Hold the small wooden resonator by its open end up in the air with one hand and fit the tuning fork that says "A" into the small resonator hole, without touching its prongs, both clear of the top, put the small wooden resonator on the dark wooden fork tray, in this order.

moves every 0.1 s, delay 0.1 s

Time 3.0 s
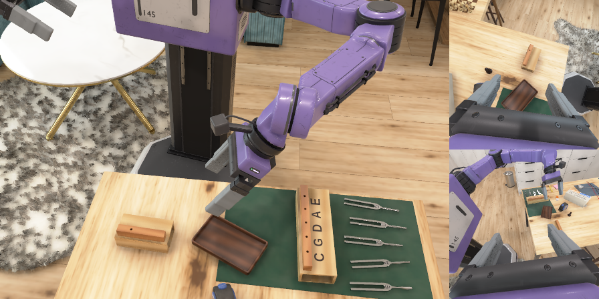C546 R423616444581555481483491402094e334615530 L493663377440580495499506600094e568618450

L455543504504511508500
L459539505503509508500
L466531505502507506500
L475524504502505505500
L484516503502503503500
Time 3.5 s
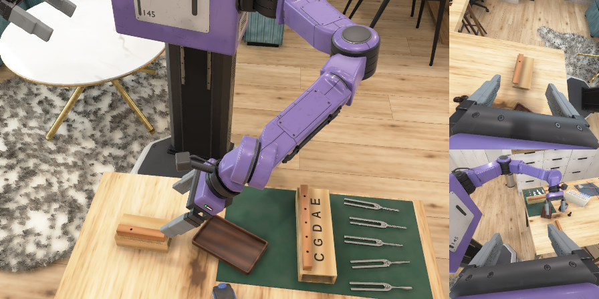C546 R423616443581555481483491402094e334615530 L475681379432572509515501599094e556627441

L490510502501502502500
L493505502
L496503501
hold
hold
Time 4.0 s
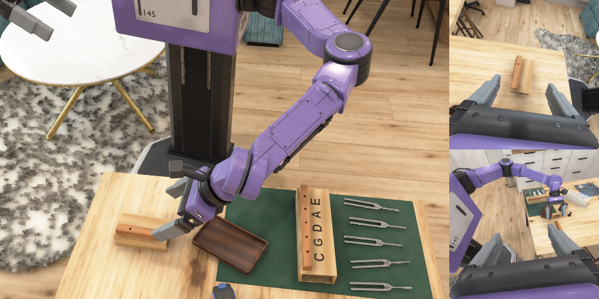C546 R423616444581555481483491402094e334615530 L471684379430571512518501598094e553630440

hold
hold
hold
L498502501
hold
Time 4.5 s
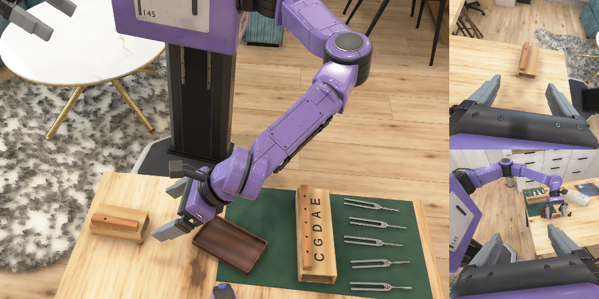C546 R423616444581555481483491402094e334615530 L471684379430570512517501598094e553630440

hold
L498502501
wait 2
L488506504
L478512508
L465519512
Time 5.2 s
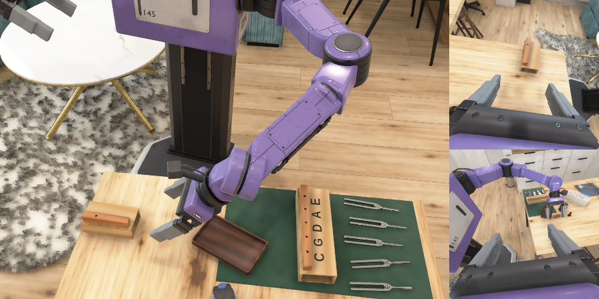C546 R424616444581555481483491402094e334615530 L469685380430570512517501598094e553630440

L459523514
L455526515
L457525514501499500500
L467524510
L480521506
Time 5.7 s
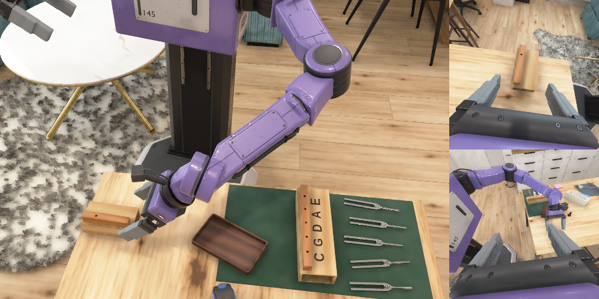C546 R423616444581555481483491402094e334615530 L451695387430570512517500599094e544634436

L490516503
L494511502
hold
hold
hold
